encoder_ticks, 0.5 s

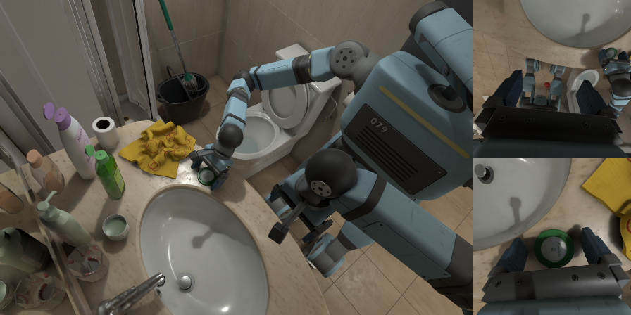R joints 29 46 -35 116 -143 84 -142, 578 -309 935, 50 5 -87, 9 -100 0, 94. L joints 107 14 -88 85 -74 97 -107, 580 -8 1232, 0 0 -100, 0 -100 0, 94. Torso joints 315. Camera 869 43 1755, -43 -36 -83, -79 60 15
2375,2568,1652,3371,424,3007,433,94,3262,2204,1048,3019,1203,3154,830,94,315

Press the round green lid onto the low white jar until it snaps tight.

2373,2569,1652,3371,422,3003,432,58,3262,2204,1048,3018,1203,3154,829,94,314
